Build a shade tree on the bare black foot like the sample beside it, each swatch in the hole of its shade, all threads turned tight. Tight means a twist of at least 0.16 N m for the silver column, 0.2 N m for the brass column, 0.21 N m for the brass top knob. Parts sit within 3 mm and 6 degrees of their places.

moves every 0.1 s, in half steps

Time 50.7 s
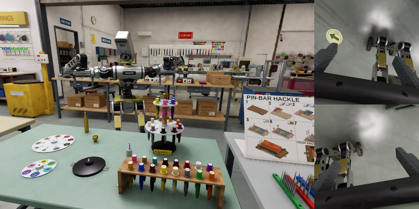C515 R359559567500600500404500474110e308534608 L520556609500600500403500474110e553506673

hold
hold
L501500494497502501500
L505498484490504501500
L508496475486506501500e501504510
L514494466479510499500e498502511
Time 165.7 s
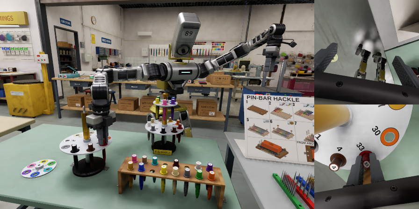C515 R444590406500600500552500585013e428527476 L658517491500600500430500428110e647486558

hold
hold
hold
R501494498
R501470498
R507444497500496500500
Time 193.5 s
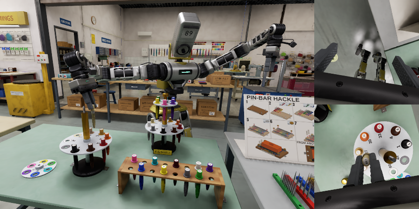C515 R426557424533594490472500404013e419527498 L658517491500600500430500428110e647485558

R393526522e498480508
R410530509e502490489
R436528498
R464520494
R486508496
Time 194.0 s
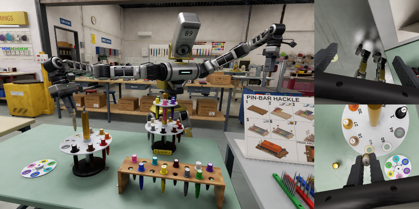C515 R405564427533594490472500404013e419524496 L658517491500600500430500428110e647486558

hold
hold
hold
hold
R515512495
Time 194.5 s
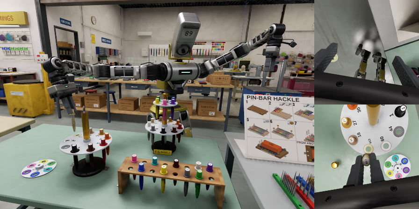C515 R405564427533594490472500404013e419524496 L658517491500600500430500428110e647486558

R526526492
R520540494
R507554497
R501572498
R500582500e501522498
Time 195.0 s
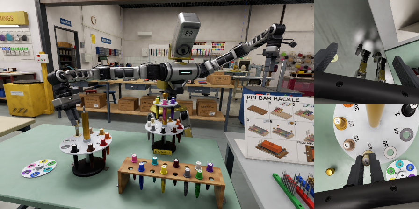C515 R409577425533594490472500404013e419525497 L658517491500600500430500428110e647486558

R502572501e501520498
R500556500
R500530500
hold
hold
R500502500
R500500500
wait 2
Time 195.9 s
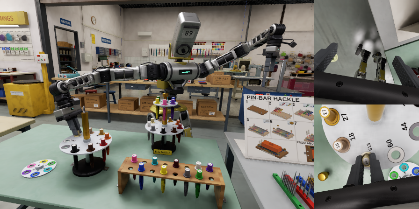C515 R409589425533594490472500404013e419528496 L658517491500600500430500428110e647485558

hold
R500500500500500500516
hold
hold
R500478500
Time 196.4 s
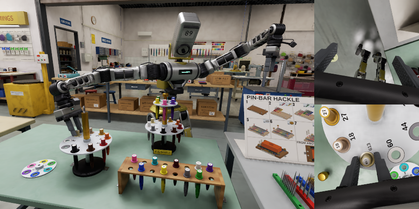C515 R409589425533594490472500404029e419528496 L658517491500600500430500428110e647485558

R502450501
R521434512
R544430527500502500500
R575448531e491498558
R603474527501502498500e495510551
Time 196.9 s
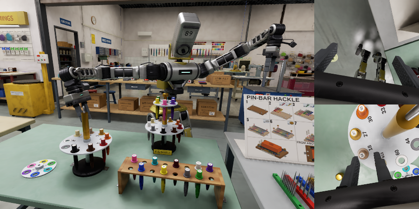C515 R421573431532594489471499404029e417526506 L658517491500600500430500428110e647486558

R621490513501504498500e498508527
R625498499e500498504
R623504483501502498500e502498478
R623506472501502498500e504500458
R621506463501504498500
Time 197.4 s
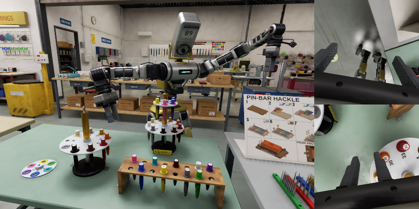C515 R451573428532594489468500405029e417526504 L658517491500600500430500428110e647485558

R618506457
R613508452500502500500
R613508449498504499500
R610506445
R608506442
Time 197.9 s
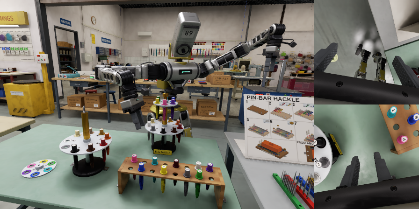C515 R486575413532594488465500406029e424523481 L658517491501600500430500428110e648485558

R607506439500504500500
R606506438
R605506435498504499500
R603506434498504499500e586494421 Le500502500
R603506431e594494426
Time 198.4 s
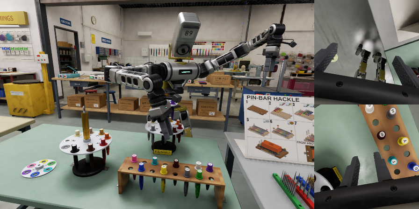C515 R512577397532594487462500407029e445522456 L658517491501600500430500428110e648485558

R601504430498504499500e603496434
R597510433
R589512435
R564532452500502500500
R534552474
